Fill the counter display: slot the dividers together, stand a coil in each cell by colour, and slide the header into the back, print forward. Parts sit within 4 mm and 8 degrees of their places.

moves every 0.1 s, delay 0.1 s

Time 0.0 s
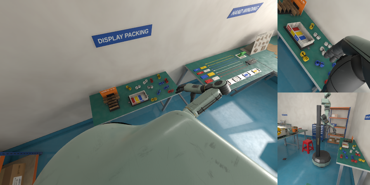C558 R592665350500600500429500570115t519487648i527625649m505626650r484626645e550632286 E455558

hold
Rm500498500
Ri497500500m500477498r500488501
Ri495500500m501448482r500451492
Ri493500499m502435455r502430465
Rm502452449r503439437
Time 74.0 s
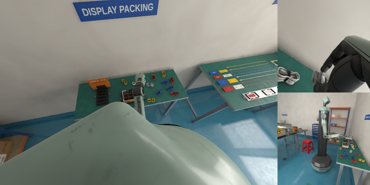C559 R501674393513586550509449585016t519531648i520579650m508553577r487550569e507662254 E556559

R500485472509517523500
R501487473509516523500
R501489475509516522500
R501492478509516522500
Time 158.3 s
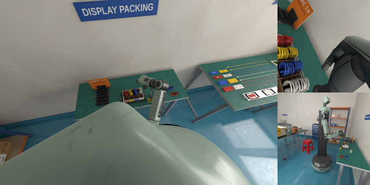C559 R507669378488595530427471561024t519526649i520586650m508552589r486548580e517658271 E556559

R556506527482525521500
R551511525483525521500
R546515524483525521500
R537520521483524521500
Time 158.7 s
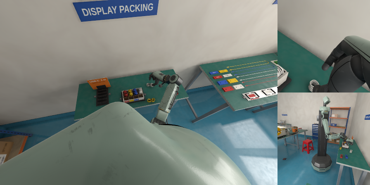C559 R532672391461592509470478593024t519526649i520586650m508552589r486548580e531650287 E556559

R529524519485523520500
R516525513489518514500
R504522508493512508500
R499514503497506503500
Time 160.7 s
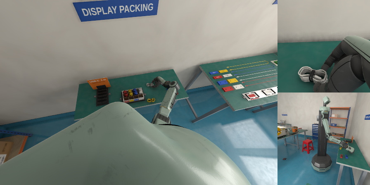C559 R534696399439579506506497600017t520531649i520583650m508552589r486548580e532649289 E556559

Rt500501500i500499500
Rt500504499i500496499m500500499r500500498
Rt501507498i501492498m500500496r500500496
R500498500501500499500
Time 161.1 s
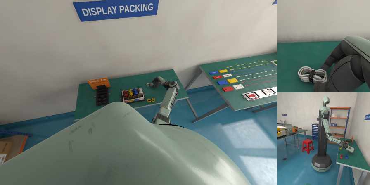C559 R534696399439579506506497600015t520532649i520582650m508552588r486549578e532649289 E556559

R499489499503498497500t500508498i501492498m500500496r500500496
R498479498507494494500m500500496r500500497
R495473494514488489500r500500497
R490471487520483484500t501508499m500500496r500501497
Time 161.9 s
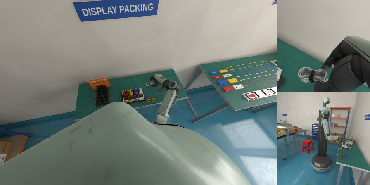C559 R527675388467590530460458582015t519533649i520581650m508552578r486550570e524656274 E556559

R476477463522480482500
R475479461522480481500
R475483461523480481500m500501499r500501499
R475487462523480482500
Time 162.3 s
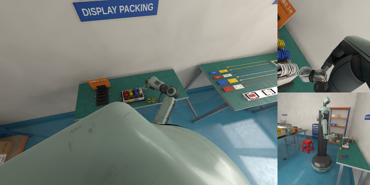C559 R517665372481582553427452548015t520533649i520581650m508553577r486551568e516661259 E556559

R476491463523480482500
R479495466523480481500
R482501470522480481500
R485507474522480481500
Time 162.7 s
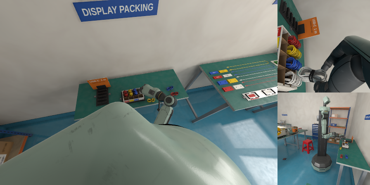C559 R508662358484564575406468508015t520533649i520581650m508554576r486551568e509662245 E556559

R489513480522481482500
R493517487520483484500
R496520493514487488500
R499520497508492492500
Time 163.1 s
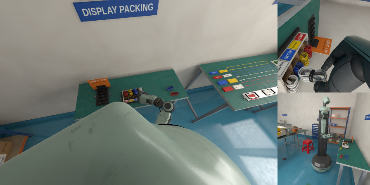C559 R504668352477544587403493478015t520533649i520581650m508554576r486551568e506662239 E556559

R500513500
R500504500500499499500
hold
hold
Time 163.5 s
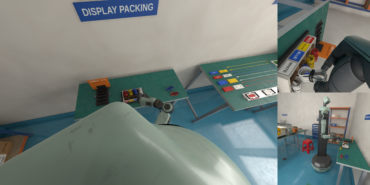C559 R504671352476543587403497474015t520533649i520581650m508554576r486551568e506662239 E556559

R498504505499502498500
R496507510498503496500
R497507507498502497500
R499506501
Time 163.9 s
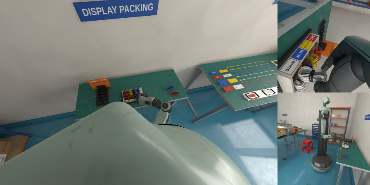C559 R503674355480545587403501477015t520533649i520581650m508554576r486551568e506662239 E556559

R501504495
R502502492
R500503497496500499500
R498507505492501498500
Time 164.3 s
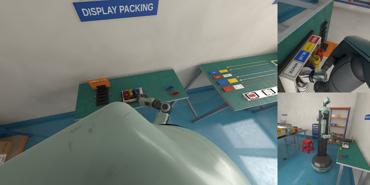C559 R503675353480547586403501477015t520533649i520581650m508554576r486551568e506662239 E556559

R498513512487500497500
R498518514483500497500
R498517509488500498500
R499512502
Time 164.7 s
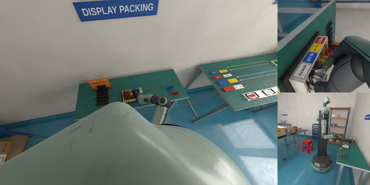C559 R502683357483564575403500478015t520533649i520581650m508554576r486551568e510662247 E556559

R500506499
hold
R500500500
hold
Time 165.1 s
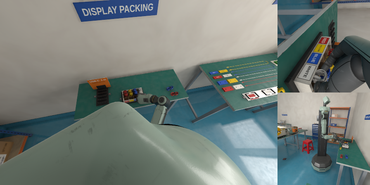C559 R502685357483564575403500477015t520533649i520581650m508554576r486551568e510662247 E556559

Rt501506499i501494499
Rt500502500i500498500
Rt500499500i500501500
hold
Rt500499500i500501500
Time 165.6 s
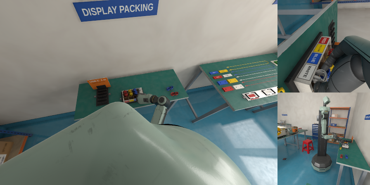C559 R502685357483564575403500477018t520531649i520583650m508554576r486551568e510662247 E556559

Rt500499500i500501500
hold
R501498500
R502495500t500499500m500500501r500499501
R502494501t500498500m500499506r500498506
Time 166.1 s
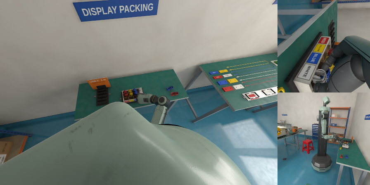C559 R503684357483564575403500477019t520531649i520583650m508554576r486551568e510662247 E556559

R502494501m500500507r500497508
R502494501t500498500m500500507r500498508
R502492501m500501505r500499506
R505487502500503500500m500500503r500500504
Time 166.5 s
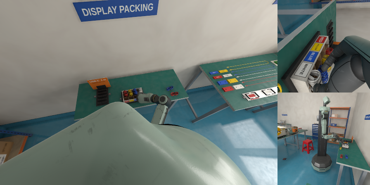C559 R504681357483564575403500477021t519528649i520584650m508553584r486548577e510662248 E556559

R511482504500508501500m500500503
R524481510499517504500
R537483517498527506500t500498500i499502500m500500502
R545486521496531507500t500497500i499503500m500500502
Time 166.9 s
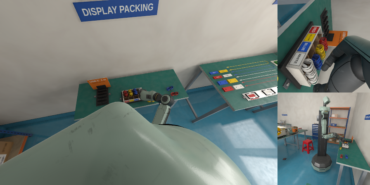C559 R515673362499565576400495503022t519528649i520584650m508553587r486548579e511662249 E556559

R548490523495532507500
R549494525495531506500i500501500m500500502
R550498525495530505500m500499501
R550501525497529503500m500499501
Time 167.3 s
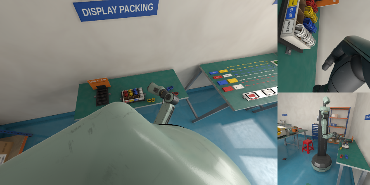C559 R537670372525573564413487548025t519526649i520587650m508553589r486548579e514662254 E556559

R549504525499527500500
R549508524502526498500
R548512523505525496500
R544516519507525496500
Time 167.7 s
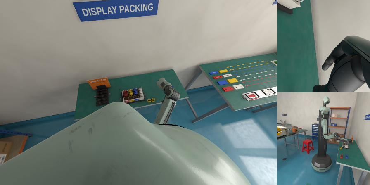C559 R560674383548571551439486578025t519526649i520587650m508552590r486548579e517661260 E556559

R538518514508525496500
R523517508506519497500
R509515503503511498500
R502510500
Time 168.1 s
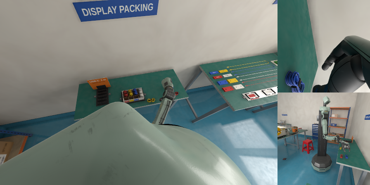C559 R572680387563566540462481591025t519526649i520587650m508552590r486548579e516661260 E556559

hold
hold
hold
R500512500
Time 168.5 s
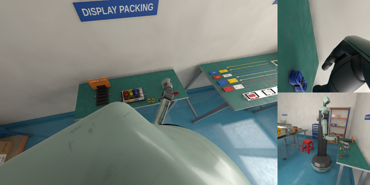C559 R572681386564566540463481591025t519526649i520587650m508552590r486548579e516661259 E556559

R500523500
R499525499500499500500
R499523499
R500519499
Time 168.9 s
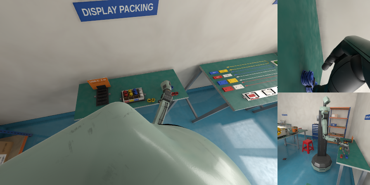C559 R572692386564566540462481591025t519526649i520587650m508552590r486548579e515661258 E556559

R500513500t500502500i500499500
R500508500t500505500i500495500
R499505500t500505500
Rt500505500i500495500
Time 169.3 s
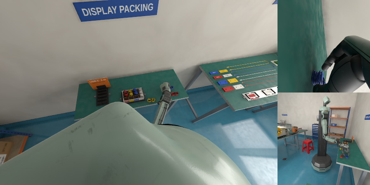C559 R572696386564566540462481591019t519529649i520583650m508552589r486548579e515661258 E556559

R500501500t500504500i501495500
Rt500504500i501495500
Rt500502499i500497499
Rt501506498i501494498m500500497r500500498
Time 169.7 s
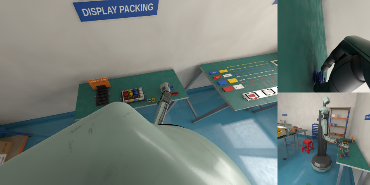C559 R572696386564566540462481591016t519531649i520581650m508552589r486548579e515661258 E556559

Rt501508498i501493498m500500496r500500496
R500498500
R497488499502502503500m500500496r500500496
R494476498504505508500m500500496r500500497
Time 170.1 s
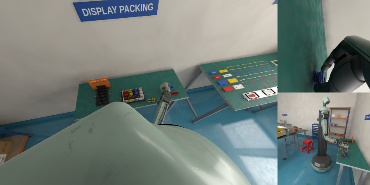C559 R571694386563567540464479591015t519532648i521580650m508552585r486548575e515661258 E556559

R488471495507509513500i500493499m500500496r500500497
R482471492509512517500m500500496r500501497
R477472490509512518500
R475474488509512518500m500500496r500501497
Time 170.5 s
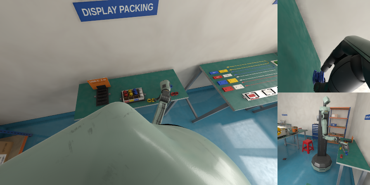C559 R564682383552576540485462591015t519532648i520580650m508552580r486549571e512662253 E556559

R474475487510512518500
R472476486509512517500m500501497r500501497
R470478485509512517500
R468479484509512518500
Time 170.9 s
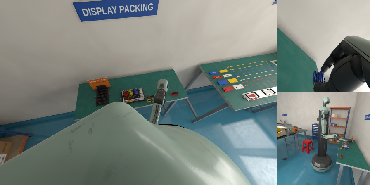C559 R550671376538582543514449585016t519532648i520580650m508553576r486550568e509662245 E556559

R466481483509512518500m500501499r500502499
R465482482509513518500
R465484482509513518500
R464485482509512518500
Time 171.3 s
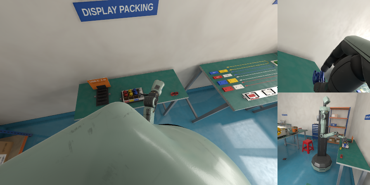C559 R535663368524584549544446572016t519532648i520580650m508554576r486552567e508662236 E556559

R463488481509512519500
R462491481509513519500
R462493481509513520500
R462496482509513521500
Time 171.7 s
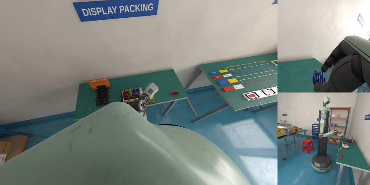C559 R517658360510581558572454552016t519532648i520580650m508554576r486552567e511662231 E556559

R463499482509513521500
R465504483510514521500
R468509485510514521500
R470513487509514521500
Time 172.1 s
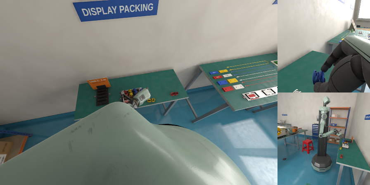C559 R502658353499572570592474528016t519532648i520580650m508554576r486552567e515661232 E556559

R474518490509514522500
R479523493510514522500
R486526496508511517500
R493525499504507511500
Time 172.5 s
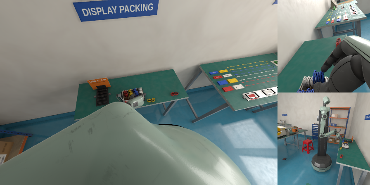C559 R493667349495559581600500506016t519532648i520580650m508554576r486552567e516662234 E556559

R497516500501503506500
R499506500
hold
hold
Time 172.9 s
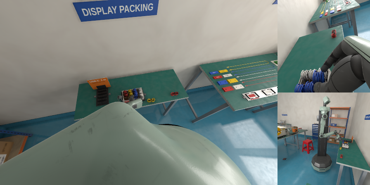C559 R492671349494558581600506503016t519532648i520580650m508554576r486552567e516662234 E556559

R498504505
R497508509
R498508507
R499507501
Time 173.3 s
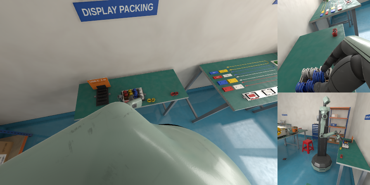C559 R491674352494558581600505503016t519532648i520580650m508554576r486552567e515662235 E556559

R501504495
R502502492
R501503497496500499500
R499507505492500498500
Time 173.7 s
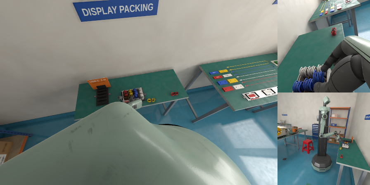C559 R492675350494560580600505503016t519532648i520580650m508554576r486552567e515662235 E556559

R497514513487500497500
R497518515483500497500
R498516510488500498500
R499513503
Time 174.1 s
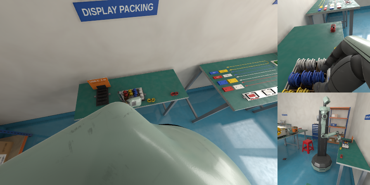C559 R491683355497574567600502503016t519532648i520580650m508554576r486552567e509662243 E556559

R500507499
hold
hold
hold
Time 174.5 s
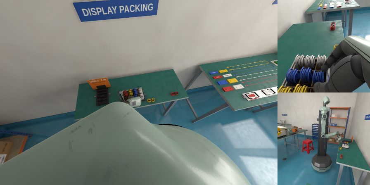C559 R491685355497574567600501503016t520532648i520580650m508554576r486552567e509662243 E556559

hold
hold
Rt501504499i501496499
Rt501500500i500499500
